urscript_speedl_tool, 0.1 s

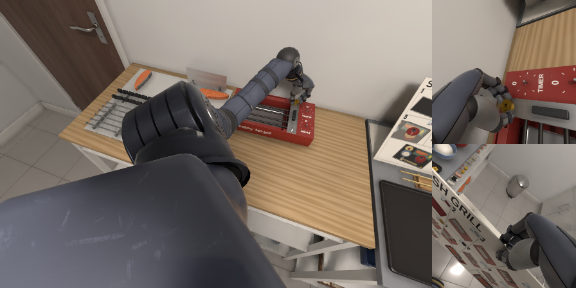R 462 311 -319, -19 98 8, 89 21 -40, 0, tips 15 39 124, 21 54 125, 3 50 126, -13 47 121, -27 50 109. L 332 561 593, -1 100 1, -95 -1 -30, 18, tips 15 -30 124, 24 -63 125, 7 -64 125, -10 -41 57, -21 -41 52. Base. Head 73 56. Camera 645, 0 83 56, 100 0 0

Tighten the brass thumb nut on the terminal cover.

speedl(in_tool([0.000, 0.000, 0.000, 0.00, 0.00, 0.00]), a=5) # right
rq_move(255) # right
set_thumb([0.000, 0.000, 0.000]) # right
set_index([0.000, 0.000, 0.000]) # right
set_middle([0.000, 0.000, 0.000]) # right
set_ring([0.000, 0.000, 0.000]) # right
set_little([0.000, 0.000, 0.000]) # right
speedl(in_tool([0.000, 0.000, 0.000, 0.02, -0.02, 1.90]), a=5) # left
rq_move(247) # left
set_thumb([0.000, 0.000, 0.000]) # left
set_index([0.000, 0.000, 0.000]) # left
set_middle([0.000, 0.000, 0.000]) # left
set_ring([0.000, 0.000, 0.000]) # left
set_little([-0.004, -0.011, -0.011]) # left
set_base([0.000, 0.000, 0.00])
set_head([0.00, 0.00])
